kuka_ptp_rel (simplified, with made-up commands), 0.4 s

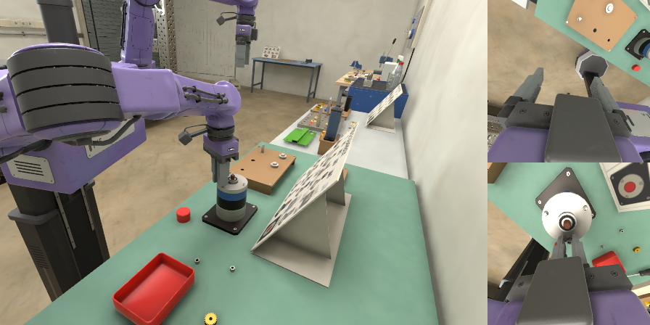R joints 114 19 72 105 83 90 -172, 424 4 133, 2 1 -100, 71 -70 1, 15. L joints 170 -11 -44 94 48 -105 -11, 392 436 384, 0 0 -100, 0 -100 0, 94. Torso joints 740. Base. Camera 562 -557 488, -12 88 -46, 98 17 7

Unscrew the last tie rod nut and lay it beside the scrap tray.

R: PTP_REL {A1 -0.02, A2 -0.25, A3 0.49, A4 -1.19, A5 0.57, A6 1.69, A7 11.78}
R: GRIP(15.0)
